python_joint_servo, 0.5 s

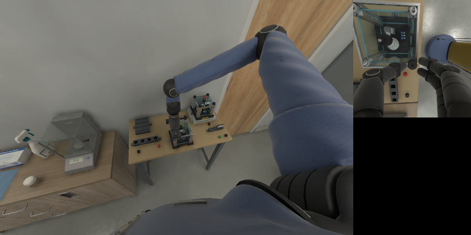R joints 98 32 -118 122 -67 -3 -1, 583 -125 168, -6 0 -100, -100 4 6, 28, tips 0 -26 176, 15 24 178, -15 24 178. Torso joints 893. Base. Head -14 48. Camera 134 -25 857, 64 -16 -75, -25 -97 0
arm.servo_j([1.715, 0.566, -2.060, 2.128, -1.163, -0.052, -0.016])
arm.gripper.move(0.028)
arm.move_thumb(0.000, -0.026, 0.176)
arm.move_index(0.015, 0.024, 0.178)
arm.move_middle(-0.015, 0.024, 0.178)
torso.move(0.893)
base.move(0.000, 0.000, 0.000)
head.move(-0.250, 0.838)

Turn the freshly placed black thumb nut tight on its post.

arm.servo_j([1.771, 0.500, -2.141, 2.141, -1.129, -0.074, -0.991])
arm.move_middle(-0.015, 0.025, 0.178)
torso.move(0.895)
head.move(-0.249, 0.838)
